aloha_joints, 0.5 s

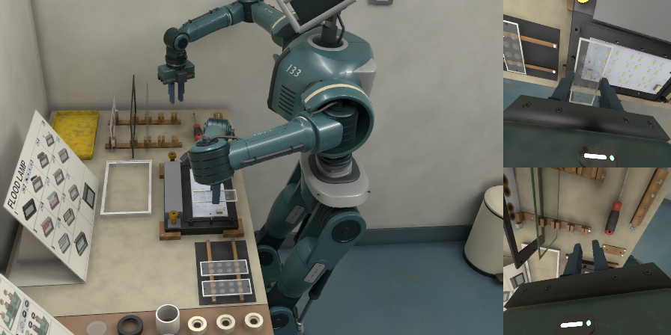R joints 81 75 -91 110 84 -81 100, 401 -368 177, 1 -1 -100, -90 -44 0, 20. L joints 87 23 -113 121 -106 72 102, 304 55 112, 0 1 -100, 1 -100 -1, 49. Torso joints 453. Base. Camera 428 1299 1124, -14 -79 -59, -99 13 7
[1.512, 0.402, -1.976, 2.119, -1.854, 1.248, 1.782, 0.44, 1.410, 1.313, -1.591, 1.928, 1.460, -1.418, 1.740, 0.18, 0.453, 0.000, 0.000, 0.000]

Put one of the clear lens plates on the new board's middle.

[1.410, 0.064, -1.942, 1.780, -1.824, 1.242, 1.796, 0.34, 1.412, 1.313, -1.589, 1.929, 1.461, -1.420, 1.740, 0.18, 0.453, 0.000, 0.000, 0.000]
